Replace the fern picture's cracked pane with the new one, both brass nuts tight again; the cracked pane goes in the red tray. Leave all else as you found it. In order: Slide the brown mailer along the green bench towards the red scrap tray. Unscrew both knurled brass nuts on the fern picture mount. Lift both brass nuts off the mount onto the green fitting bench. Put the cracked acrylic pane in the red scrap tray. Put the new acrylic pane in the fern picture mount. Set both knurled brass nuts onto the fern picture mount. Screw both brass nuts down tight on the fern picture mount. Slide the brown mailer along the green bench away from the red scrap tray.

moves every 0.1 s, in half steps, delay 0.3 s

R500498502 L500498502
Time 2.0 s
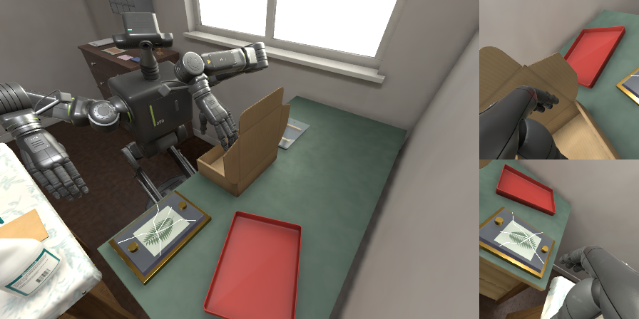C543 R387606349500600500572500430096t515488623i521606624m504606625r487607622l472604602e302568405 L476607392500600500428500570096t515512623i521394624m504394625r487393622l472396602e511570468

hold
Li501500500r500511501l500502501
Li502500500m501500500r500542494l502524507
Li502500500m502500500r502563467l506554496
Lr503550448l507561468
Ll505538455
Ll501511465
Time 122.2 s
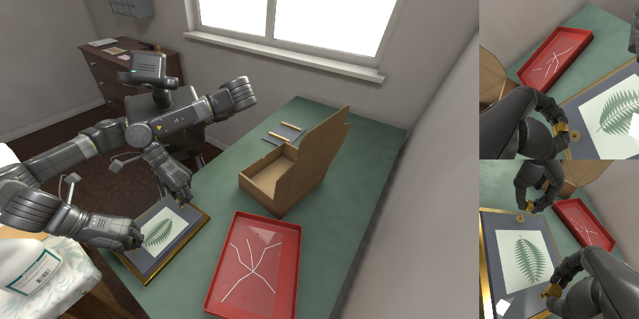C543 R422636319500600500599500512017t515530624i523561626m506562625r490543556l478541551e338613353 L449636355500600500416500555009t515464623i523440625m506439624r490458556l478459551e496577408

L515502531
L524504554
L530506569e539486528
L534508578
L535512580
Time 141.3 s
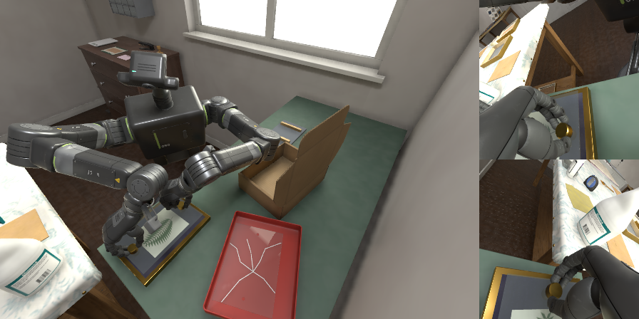C543 R422642319500600500412500453017t514530624i524562625m506562625r490542556l478542551e371582357 L449642354500600500598500479016t515470624i525439625m506438625r490458556l478458551e518620402

R500496502500490500500t500502500i500499500m500499500 L501498504498490498500t500498500i500501500m500501500r500501500
R500496502500470500500t500499500i500501500m500501500e480496502 L500498502500470498500t500501500i500499500m500499500
R500498502502430500500t500499500i500502500m500501500 L500498502500430498500t500501500i500499500m500499500r500501500
R500498502502400500500t500498500i500502500m500502500e418498508 L502498502500398500500t500501500i500498500m500498500
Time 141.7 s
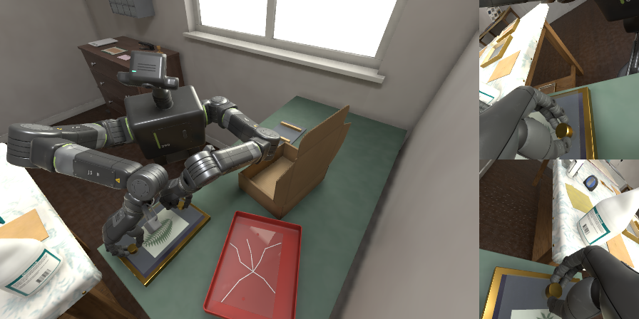C543 R422642319500600500412500453018t514530624i524562625m506562625r490543556l478542551e372582357 L449642355499600500598501480017t515471624i524439626m506438625r490457556l478458551e518620402

R499498504500386500500t500498500i500503500m500503500 L503498503498386500500t501502500i500498500m500498500
R499496504498386498500t500497500m500503500e396518511 L500498502498386502500i500497500m500497500
R498496502500390498500t500499500i500503500m500503500r500499502l500499502 L498498502498390502500i500497499
R500496502500392500500r501497503l500499504 L498496502500392502500
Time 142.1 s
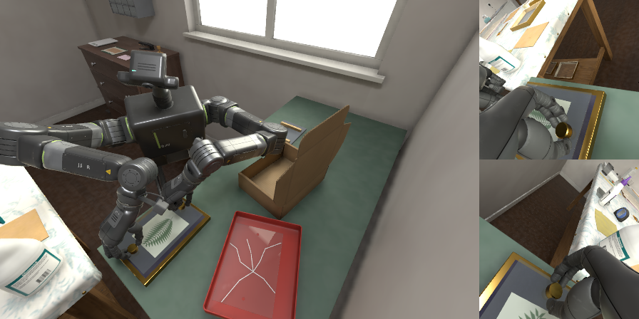C543 R422642319500600501444500417022t514527624i524564625m506564625r490543556l478542551e363581358 L449643354501600500596499528022t514472624i525436626m506435625r490458556l478459551e525618407

R500500502500392500500t501500500r500498506l500499503e412552510 L498498502500392500500i500498500r500501504l500501501
R500500502500392498500r500499504l501499505 L498498502500392500500i499499500l501502505
R498498500500394498500 L500496502500392500500m500499500r500501507l501501504
R498496500500396498500r500500502l501499504e456548504 L500496502498396500500
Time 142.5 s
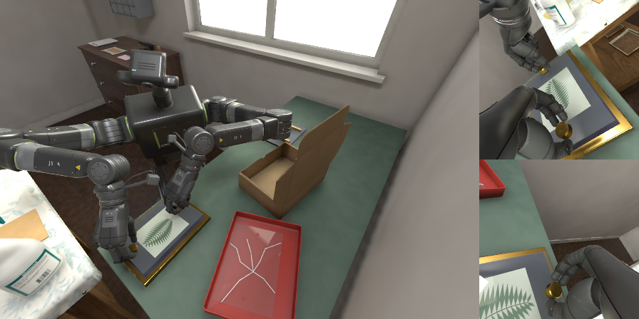C543 R422642320499600500515501401027t514526624i524568625m506568625r490541558l478541554e343586360 L449642355500600500552499585026t515474624i525433625m506433625r490458556l478459551e530607414

R500496500500400498500r500500502l500500502 L500496502500400500500r500500504l500500502e424452464
R502496502500400498500r500500502e493566479 L500498502500398500500r500500502
R502498502502400498500r500500502l500500501e514586464 L500498502502398498500r500500502l500500502e411458467
R500500502502394500500r500500502 L500500502502394498500l500500502e396448474
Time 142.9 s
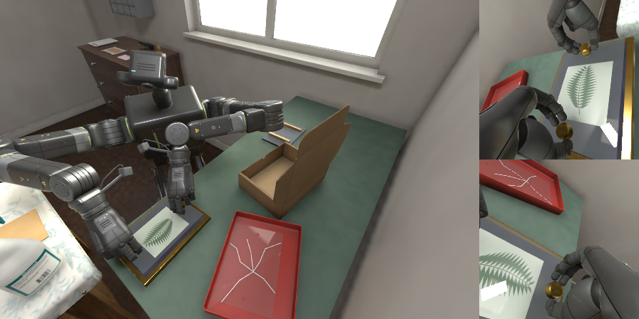C543 R422642320499600500576501435027t515526624i524568625m506568625r490540563l479539558e330596361 L449642354500600500485500599027t515474624i524432625m506432625r490460563l479460555e521597410

R500496502500390500500 L500496502502388500500e396448483
R501496506500412498500r500500501e556526467 L499496506500410500500
R503498503500450498500 L501496506500450500500l501500501
hold
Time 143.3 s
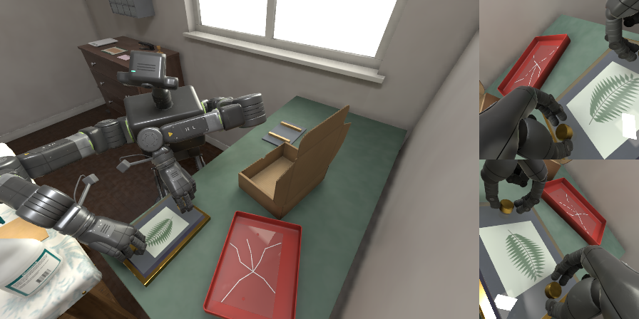C543 R422642319500600500600500497027t515526624i524568625m506568625r490540565l478539560e332609356 L449642354500600500425500567027t515474625i524432625m506432625r490460565l478460558e505588404

L500498502
Ll500501501
R500498502500502502500t500503500i500496500m500497500 L498498502500502500500t500496500i500502500m500503500
R500498502500506502500t500505500i500495500m500495500 L500498502500506500500t500495500i500508500m500508500e501494504
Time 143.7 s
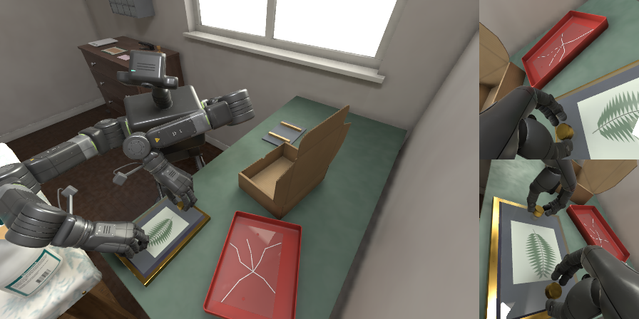C543 R422642319501600500596499528027t515526624i524568625m506568625r490540566l478539560e339612352 L449642354500600500408500540027t515474625i524432625m506432625r490460566l479460559e495584403

R500498502500510502500i500494500 L502498502500512500500t500495500i500509500m500505500e500486508
R501496504500522500500t500504500i500494500m500495500 L502498502500522500500t500500499i500505500m500505500e507480515
R501496504498540500500t500503499i499498499m500499499 L501498504500540500500t500497499i499500500m500501500
R500498502498570500500t501510497i499496498m500496498r500500498l501500498 L501498504500568500500t500490498i499502499m500503499r500500499l500499498
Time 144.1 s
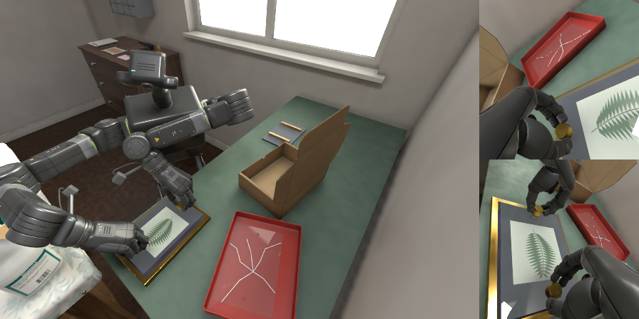C543 R422642319500600501597500526021t515528624i524564626m506564625r490540566l478539560e339612352 L449642354500600500409500542020t515472625i524437625m506436625r490460566l479461560e494584403

R500498502500594500500t502516495i498494497m500494497r500500497 L501498504500594500500t500483496i499506498m500506497r500500497l501500497
R500496502500604498500t503516495i499492497m499492497l501500497e463470527 L503498503500604500500t500481494i499509497m500508496l501500497
R501496504500604498500i499491497r500500497 L502498502500606502500r500500497l501499497
R502496502500606500500r500500497l501500497 L502498502500606502500i498509497m500509497r500500497l501500497
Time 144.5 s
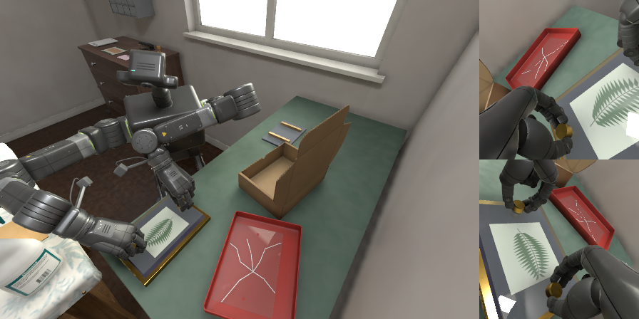C543 R422642319499600500600501493018t514530624i524563625m506563625r490540565l479539559e334611355 L449642354500600500428500570019t516471625i524437626m506437626r490460565l478461559e499581406

R502496502500608500500m500492497r500500497 L502498502498606502500t500483495l500500498
R502496502500606500500r500500497l500500498 L502498502498606502500r500500497l500500498e574558528
R500496502500606500500i498492498r500501497l500500498e558456485 L502498502498606502500
R500496502500604500500 L502498502500604500500r500499497l500499498
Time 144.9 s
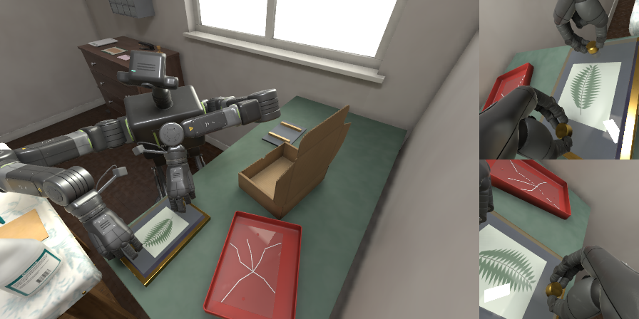C543 R422643320499600501572501430017t515531624i525562625m506563625r490540561l479539555e329605359 L449642354500600501491499600017t516470624i524438625m506438625r490460561l479460555e517588412

R500496502498604500500r500501498l500501498e586452483 L502498502500602502500
R502498502498604500500 L502498502500602502500e508602474
R500498502500608502500 L502498502500606502500t499483495i499509497r499499499l500499499
R502498502502610502500m500494497r499501499l500501499e608456496 L502500502500610502500
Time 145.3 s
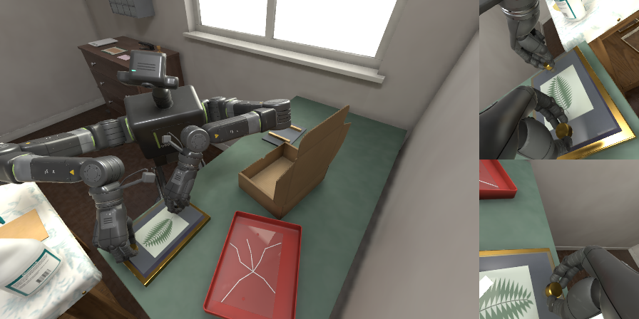C543 R422642320500600501510501400017t515531624i524562625m506562625r490541558l479539553e339597356 L449642354501600500557499582017t516470624i523438625m506438626r490459558l479460553e529599416

R501498504502614502500e614434515 L500498502500614502500
R500498502500614500500e612440522 L500498502500614502500r500499499l500499499
R500496502498582500500r500502499l500501499 L500498502500584502500
R500496502498540500500e540490505 L498498502500542500500
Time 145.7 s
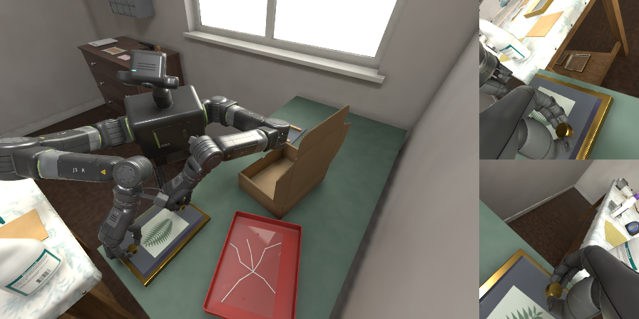C543 R422643319500600501442501419017t515530624i524562625m506562624r490541557l478541552e357589354 L449642354501600500597499525017t516470624i524438625m506438626r490458557l478459552e528615410

R498496502500510500500
hold
hold
R500498502500492500500t501510498i499495499m500496499 L500498502500492500500t500490497i499505498m500506497
